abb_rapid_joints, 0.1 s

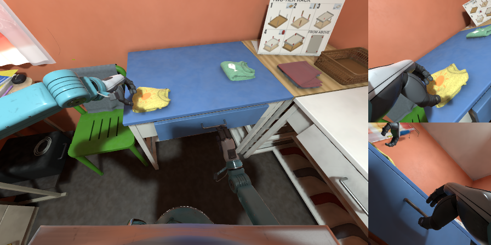R joints -2 8 -13 82 7 40 -2, 501 -164 707, 92 19 -34, 33 7 94, 42, tips 15 18 124, 21 76 125, 4 76 125. L joints 68 59 -62 121 38 -59 69, 565 205 882, 19 -27 -94, -98 0 -20, 42, tips 15 -18 124, 21 -75 125, 4 -76 125. Torso joints 211. Base. Head 0 55. Camera 181 0 1253, 58 0 -82, 0 -100 0
T_ROB_R: MoveAbsJ [-1.5,8.1,-13.4,82.3,6.7,40.2,-1.9], vmax, fine, tool0;
T_ROB_R: g_MoveTo 42.3;
T_ROB_R: Set_thumb [15.3,18.2,124.1];
T_ROB_R: Set_index [21.2,75.5,125.3];
T_ROB_R: Set_middle [4.2,75.6,125.4];
T_ROB_L: MoveAbsJ [67.8,59.4,-62.2,120.7,38.2,-58.6,68.5], vmax, fine, tool0;
T_ROB_L: g_MoveTo 42.0;
T_ROB_L: Set_thumb [14.7,-18.4,124.2];
T_ROB_L: Set_index [21.1,-75.3,125.3];
T_ROB_L: Set_middle [4.0,-75.6,125.3];
Set_torso [211.0];
Set_base [0.0,0.0,0.0];
Set_head [-0.1,54.9];

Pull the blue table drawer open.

T_ROB_R: MoveAbsJ [3.0,7.1,-13.9,77.7,6.5,40.2,-1.6], vmax, fine, tool0;
T_ROB_R: g_MoveTo 42.5;
T_ROB_R: Set_thumb [15.5,18.8,124.1];
T_ROB_R: Set_index [21.2,75.6,125.3];
T_ROB_L: g_MoveTo 42.2;
T_ROB_L: Set_thumb [14.9,-19.0,124.3];
T_ROB_L: Set_index [21.1,-75.4,125.2];
T_ROB_L: Set_middle [4.0,-75.5,125.3];
